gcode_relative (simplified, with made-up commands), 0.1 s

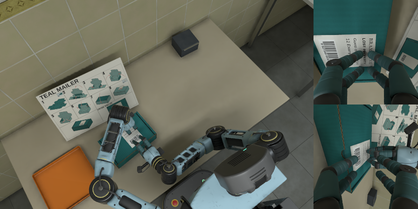R 428 151 127, 90 7 -44, 44 3 90, 35, tips 18 -22 131, 19 29 131, -19 29 131, -19 -26 131. L 543 143 97, 5 -10 -99, 100 7 5, 7, tips 18 11 131, 19 -12 131, -19 -10 131, -19 11 131. Base. Camera 110 271 1331, 33 -23 -92, -58 -81 -1

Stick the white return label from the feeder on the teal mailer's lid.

T1 G91 G1 X-0.7 Y-0.1 Z0.2 A0.1 B0.2 C0.0 S35.5
T2 G91 G1 X0.0 Y0.0 Z0.0 A0.0 B0.0 C0.0 S10.9
